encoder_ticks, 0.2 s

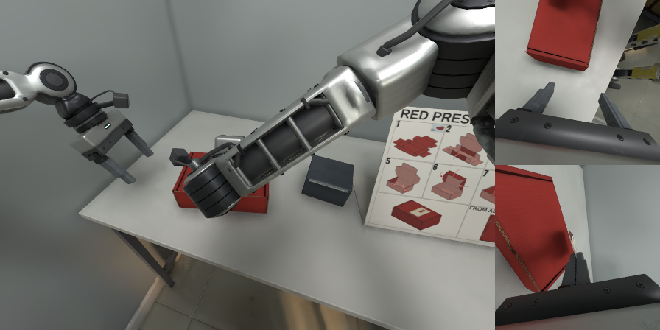R joints 110 -5 -119 110 46 -88 39, 463 44 170, 87 -6 -49, 49 -3 87, 0. L joints 104 65 -110 94 119 -73 -69, 450 285 145, -1 -42 -91, -100 2 0, 84. Torso joints 368. Base. Head 3 43. Camera 122 4 465, 73 4 -69, 5 -100 0
3302,1990,692,3299,2571,1046,2496,0,3236,2791,794,3116,3402,1220,1260,84,368,0,0,2048,2080,2542

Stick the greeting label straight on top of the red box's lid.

3259,1902,633,3260,2455,971,2560,0,3235,2790,793,3116,3401,1222,1260,84,369,0,0,2048,2080,2542
